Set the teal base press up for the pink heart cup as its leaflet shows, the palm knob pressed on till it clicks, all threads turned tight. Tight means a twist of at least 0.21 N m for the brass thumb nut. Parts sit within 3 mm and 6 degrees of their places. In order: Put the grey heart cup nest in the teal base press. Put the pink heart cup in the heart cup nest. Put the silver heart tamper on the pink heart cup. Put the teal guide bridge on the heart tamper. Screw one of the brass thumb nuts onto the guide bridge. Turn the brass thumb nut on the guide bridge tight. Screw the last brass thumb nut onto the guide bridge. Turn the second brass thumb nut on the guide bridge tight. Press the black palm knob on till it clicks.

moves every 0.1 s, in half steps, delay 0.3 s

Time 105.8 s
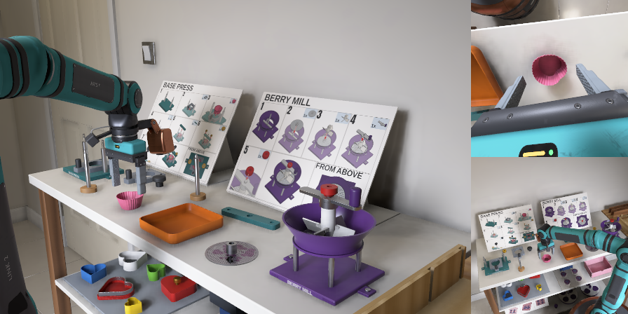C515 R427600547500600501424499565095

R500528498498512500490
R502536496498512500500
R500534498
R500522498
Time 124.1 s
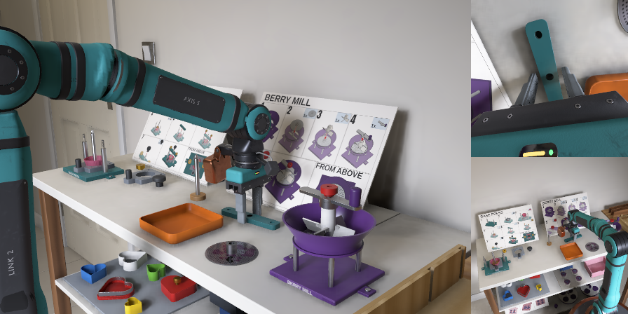C515 R504611521500600500435500424046

R498498498500500500490
R498498498500500500490
R498498498500500500490
hold
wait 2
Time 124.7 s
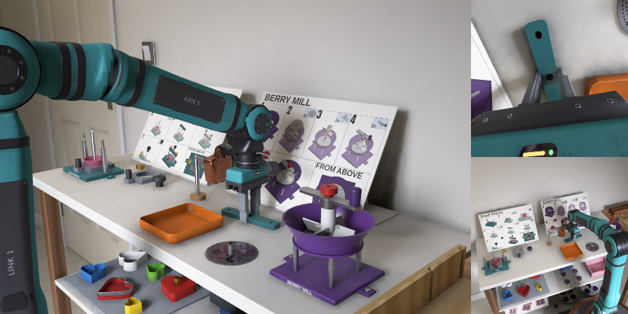C515 R504611521500600500435500424029

R500498500
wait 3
R498470498
R496440500
R482402507
R465382518
R434388537
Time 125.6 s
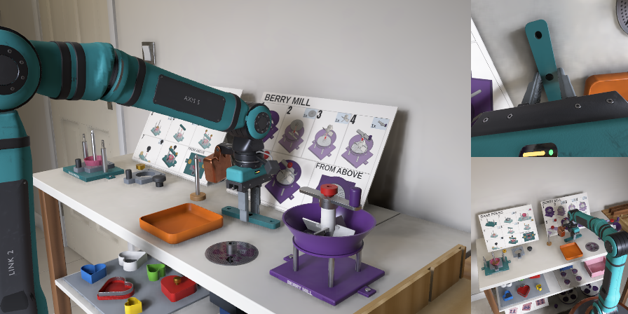C515 R504609521500600499435500424029

R404406556500502500500
R381434571
R370456580500504502500
R364470586500504502500
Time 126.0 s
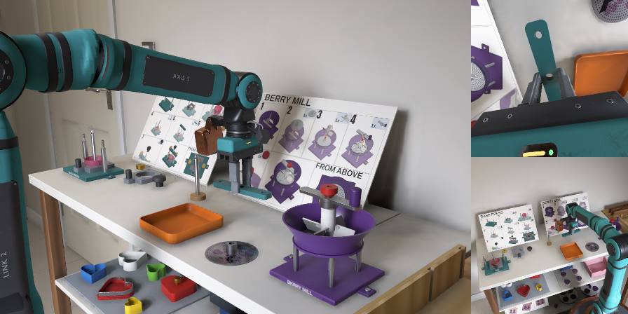C515 R497592525500600500435500424029

R364476588
R364478592502504502500
R364478594
R366480598502504502500
